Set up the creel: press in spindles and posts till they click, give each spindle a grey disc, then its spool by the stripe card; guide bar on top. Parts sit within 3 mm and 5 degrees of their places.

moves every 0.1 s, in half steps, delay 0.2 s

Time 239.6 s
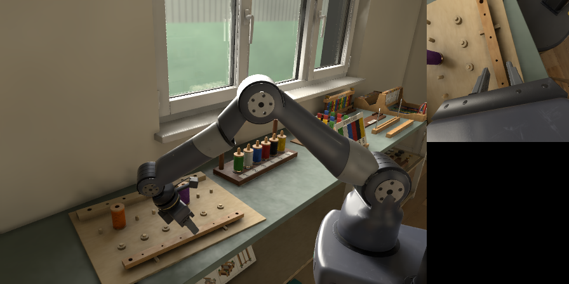C522 R482648444542586529557499418040e523544424

hold
hold
R501512501
R501526501
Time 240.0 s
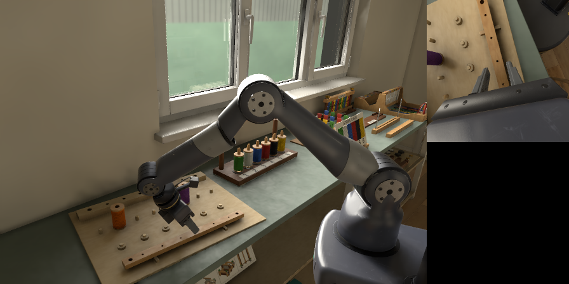C522 R482648445542586529557499418040e523543424

R501532501
R503526500500500500474
R503516500
hold
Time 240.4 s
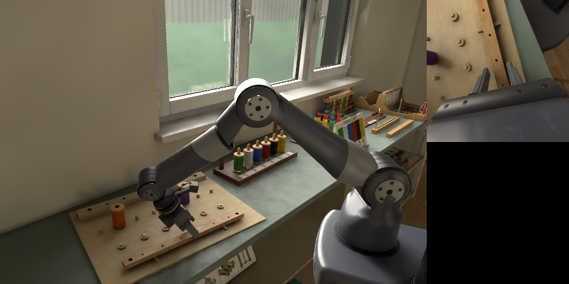C522 R482653445542586529557499418040e521547424

hold
R501498501499500501490
R501498501499500501490
R501496501500500500490
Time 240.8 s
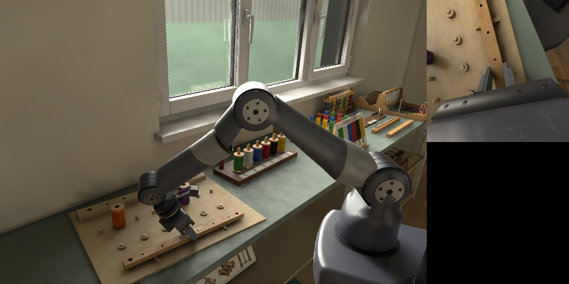C522 R482655445542586529557499418026e521548424

R503486500
R503470500
R504452507
R509440519
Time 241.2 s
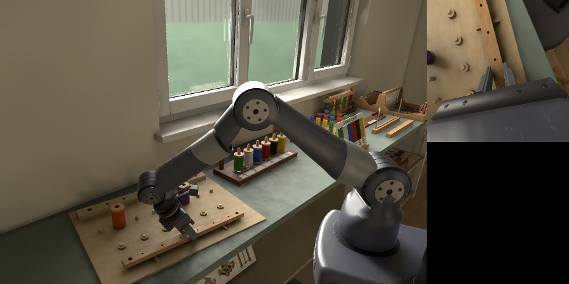C522 R482653445542586528557499418026e522546424

R520434542
R532434563500498500500
R538438582
R541446588500498500500
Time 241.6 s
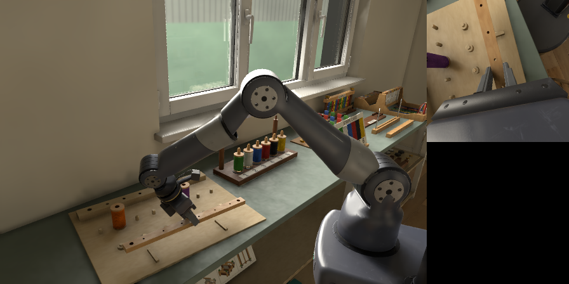C522 R485640451542586528558499418026e529537428

R542454592500498500500
R542458592500498500500
R544460593500496500500
R544462593
